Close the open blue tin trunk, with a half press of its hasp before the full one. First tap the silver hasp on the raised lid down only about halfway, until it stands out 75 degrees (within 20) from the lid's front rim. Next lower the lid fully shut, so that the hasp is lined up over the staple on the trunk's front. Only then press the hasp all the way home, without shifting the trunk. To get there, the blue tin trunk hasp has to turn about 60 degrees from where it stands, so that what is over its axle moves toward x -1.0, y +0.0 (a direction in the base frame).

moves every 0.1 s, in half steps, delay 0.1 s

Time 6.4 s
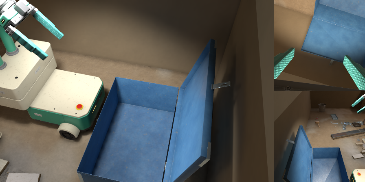C548 R429642431568570479517514598128e339638520

hold
R521506503495498503500
R555518506487492506500
R586526510482488509500
R599530513478486512500
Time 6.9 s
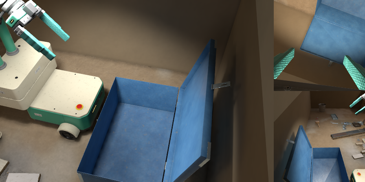C548 R436645432567571477513520597128e340640519

R603532514476486513500
R605534513476486513500
R605534513477484514500
R605532513477484514500e552528447
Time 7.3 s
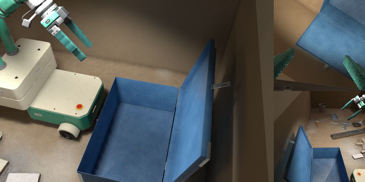C548 R459652434562573472499537593128e349647512

R606532515477486514500e558528445
R606534515477486514500e566528445
R605534513477484516500e574528445
R605532513477484516500e582526445
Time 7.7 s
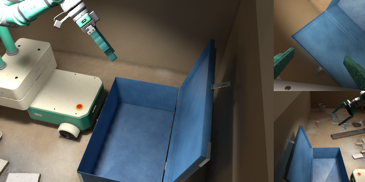C548 R481659437558574466484551584128e362653500

R605532513479484516500e588526449
R605534513479484516500e592524457
R607534513479484516500e595520462
R607534513477486516500e598516465
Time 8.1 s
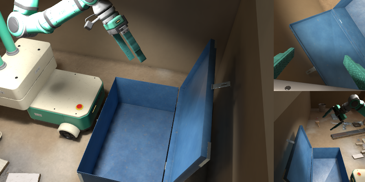C548 R504666440553575461467560573128e381658489

R601532512479486516500e599516475
R596530511481486515500e597516491
R592530511483486515500e591508486
R592528511483486515500e585494469
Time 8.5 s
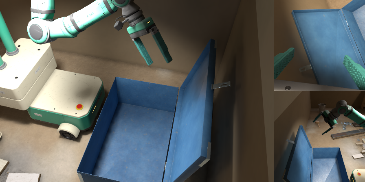C548 R525673443548576456452565560128e402662483

R591528509483486515500e582484457
R594530510482484517500e586474452
R598532509482484517500e592468448
R602532510482484517500e601460452
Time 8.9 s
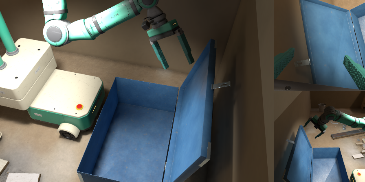C548 R545680446543576451438564545128e421659475

R605532511484484519500e607456459
R605530511484484519500e612452468
R602530510484484519500
R591526509488484518500
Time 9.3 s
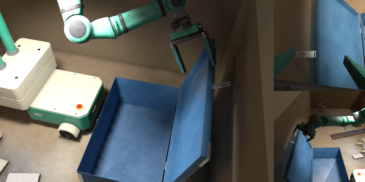C548 R567687449537576446424558530128e445649466

R574520507491488513500
R544512503494492508500
R516504500
hold
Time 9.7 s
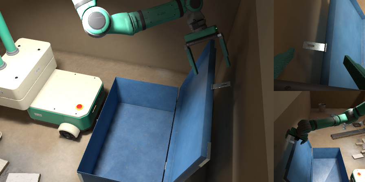C548 R580691450534575444417553520128e462641466

hold
hold
R511526480
R523552463
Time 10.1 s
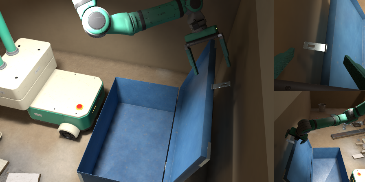C548 R581691450535575444418553520128e462641466

R527564455
R526562458
R523556461
R520550466
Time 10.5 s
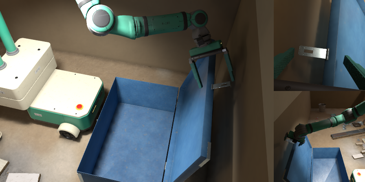C548 R586704441534575444417553520128e466640467

R512542474
R501532481
R488508495
R479484506
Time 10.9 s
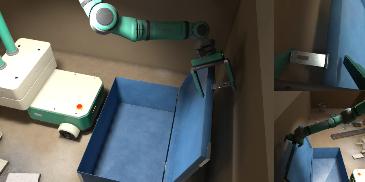C548 R588712436535575444418553520128e469639469

R472468512
R468462513
R466462511
R463466510
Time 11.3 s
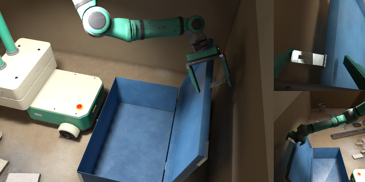C548 R582705438535575444418553520128e462641466

R459472511
R460480513
R473490509
hold
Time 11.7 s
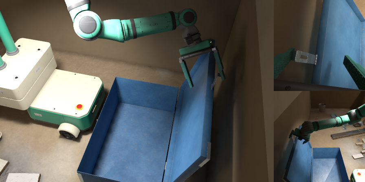C548 R574699440535575445418553520128e454644465

hold
hold
R521514515
R539530531502500499488
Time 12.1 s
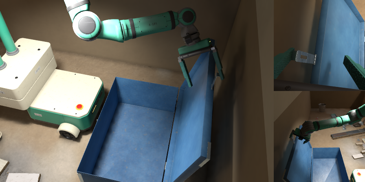C548 R574699441535575444418553520128e453645465

R545540527
R540542512500500500467
R533546501
R524546496502498499479
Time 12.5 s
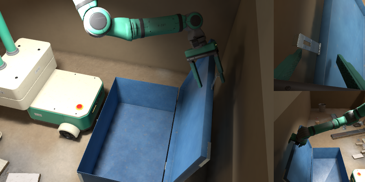C548 R583708445534576445417553521091e462643469

R510548491
R496546493
R480530501
R469508508501498498495
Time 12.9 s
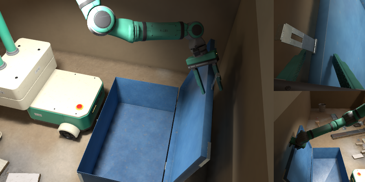C548 R584718444535576445417552521069e466643472

R461488517
R454480523500500500495
R450478528
R446480531501500502494
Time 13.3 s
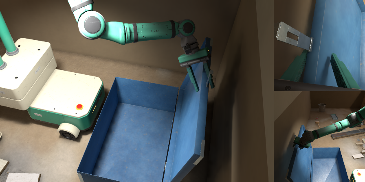C548 R576715447536576446418553520060e456648471

R442478532502498501500
R438480533502498499494e438524506
R431480535e434524509
R424482535501500502491
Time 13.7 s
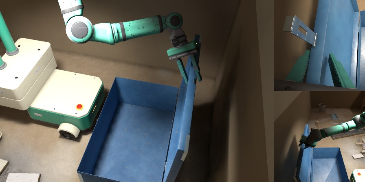C548 R563711454537577447418554520048e443654472

R418486534501500502500
R409492533500500500495e416522518
R401498533e409512508
R393506533e406500498
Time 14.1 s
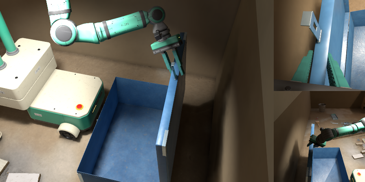C548 R545708461538576448418554520034e426659476

R385518535e401488485
R378530533502502501504e396476474
R376542533502500499500e397468472
R376554531500500500511e404464474
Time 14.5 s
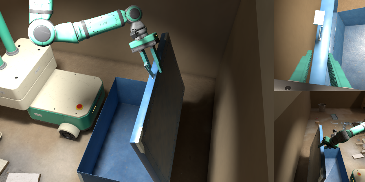C548 R520712469539576448419555520039e405657473

R382566530e414464480
R387574526502500499513e424466487
R395584526e432470493
R400590523501500498512e444476500
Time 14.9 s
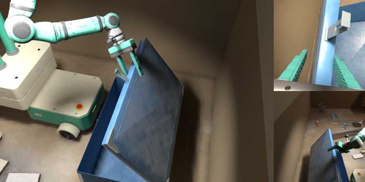C548 R496727475541576449420556520063e386649469

R409598522501500498500e456486508
R416606520501498498512
R426612518501498498500e452514559
R434616516503498497512e440528601
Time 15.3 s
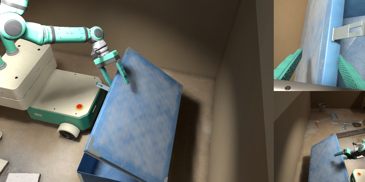C548 R477748480543575450421558519088e376646471

R446618515504498499500e446536624
R456616514504496501511e466538629
R466606513504496501500e488536619
R473592509504498501503e503532605
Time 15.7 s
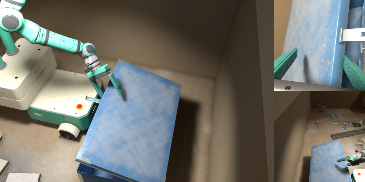C548 R466774483545575452422559519113e365653496

R482576509504498501500e513526588
R484562509504496501500e516522574
R485548506e516516560
R485538504504498501500e514512546
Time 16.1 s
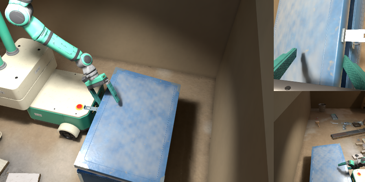C548 R462790485547576455422559519116e368660516

R489528505e511508534
R488522503e511506526
R492516502500500500500e510506522
R490514503e508504521
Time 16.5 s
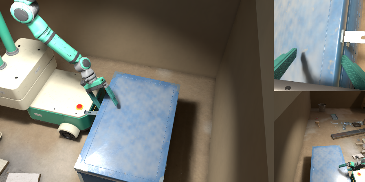C548 R460796485547577457422559519116e371662525

R488514503e508504521
R490512503e508504521
R490508503e504502514
R494504502
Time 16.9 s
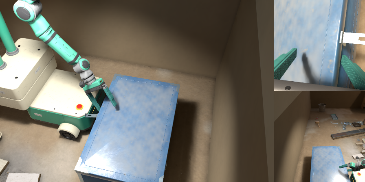C548 R457799486547577456422559519116e373663530

hold
hold
R481480491e476488519
R462462481e455478535
R456460468e456476528
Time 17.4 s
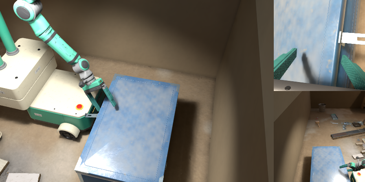C548 R456798485547577456421559519116e371662532

R466470457e471484514
R477488454e491496506
R485506459e512506507
R499522471e537518523
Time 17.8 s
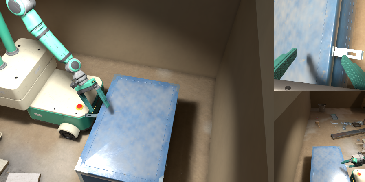C548 R448792477547577457421559519116e365659535

R503532489e553524535
R513532494e556524532
R517528495e551520519
R521520494
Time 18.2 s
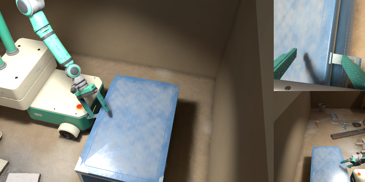C548 R449798473547577456422559519116e375663541

R520514497
R518508497
R516504498
hold
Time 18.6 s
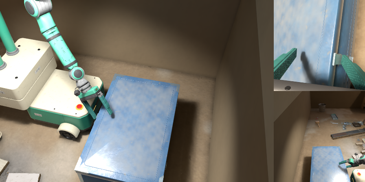C548 R453801472547577456421559519116e381665542

hold
R502500499
hold
R498494501
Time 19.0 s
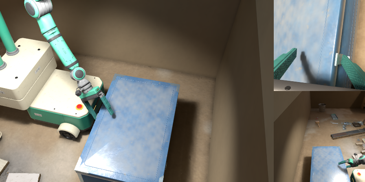C548 R454801472547577456421559519116e382666541

R479474508e450482491
R460448515500500500504e408462483
R457422518e387446479
R470406518499500498511e392440475
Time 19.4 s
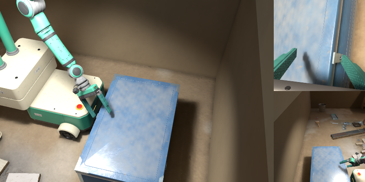C548 R450796474546577457421558520117e371662537

R481410515e411444476
R490426511e438456484
R495458505e468476496
R498484501e491492505
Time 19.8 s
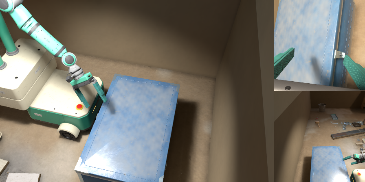C548 R445778478546577457421558520128e352650531

Re500500506
hold
hold
hold
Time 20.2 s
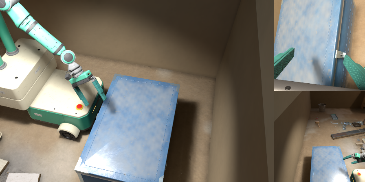C548 R445776478547577456422559520128e350649531

hold
hold
hold
hold
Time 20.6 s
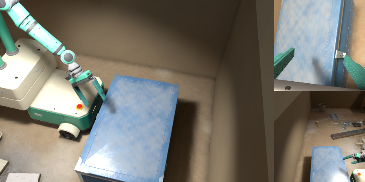C548 R445776478547577456422559520128e350649531

hold
hold
hold
hold
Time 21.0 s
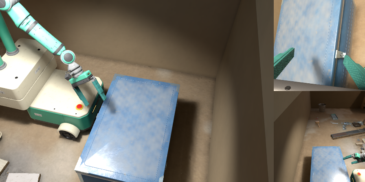C548 R445776478547577456422559520128e350649531

done
